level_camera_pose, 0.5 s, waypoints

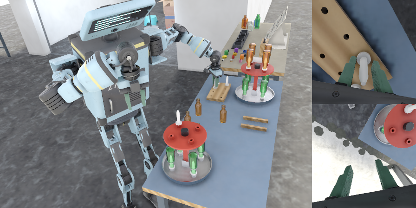R -134 541 848, 1 100 -1, 94 0 33, 46. L 326 942 1655, 1 100 0, -26 0 97, 32. Base. Camera 995, -6 54 84, 99 11 0
R467635462501600499594500533046 L582736664501600500474500597032 B500500500

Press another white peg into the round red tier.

L582737664501600500474500597000
